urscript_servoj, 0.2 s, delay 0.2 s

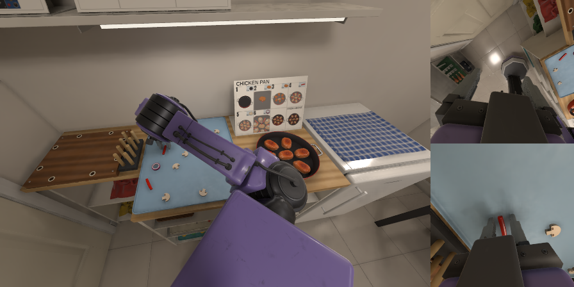R joints 113 -11 -28 68 54 -64 45, 609 -313 18, 0 0 -100, -80 -60 0, 34. L joints 151 44 50 78 -2 -135 75, 492 320 405, 0 0 -100, 0 -100 0, 94. Torso joints 749. Base. Head -54 49. Camera 96 -63 612, 39 -54 -75, -81 -58 0
servoj([1.9722, -0.1890, -0.4815, 1.1895, 0.9481, -1.1126, 0.7796]) # right
rq_move(164) # right
servoj([2.6398, 0.7622, 0.8719, 1.3629, -0.0306, -2.3577, 1.3091]) # left
rq_move(0) # left
set_torso([0.749])
set_base([0.000, 0.000, 0.0000])
set_head([-0.9479, 0.8491])

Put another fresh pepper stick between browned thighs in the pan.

servoj([1.9701, -0.1885, -0.4812, 1.1873, 0.9475, -1.1119, 0.7800]) # right
rq_move(232) # right
set_base([0.000, 0.000, 0.0002])
